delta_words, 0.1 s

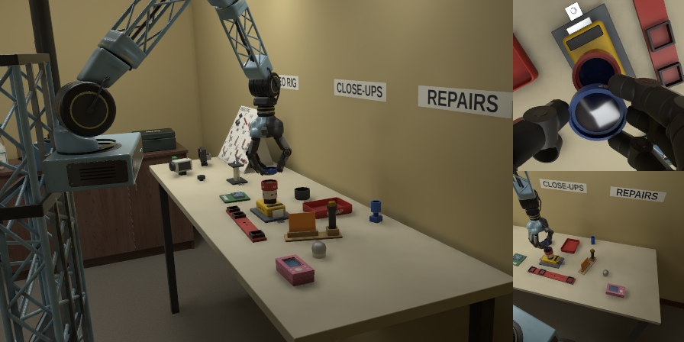R 19 400 1722, 0 100 -1, -99 0 15, 51, tips 0 -39 175, 30 17 178, 0 36 178, -30 21 178. Base. Camera 564, -1 23 97, 100 6 0

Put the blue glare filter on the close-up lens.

R left 1 down 1 ccw 1 close 15t500521494i500490496m500488497r500488497 B500500500
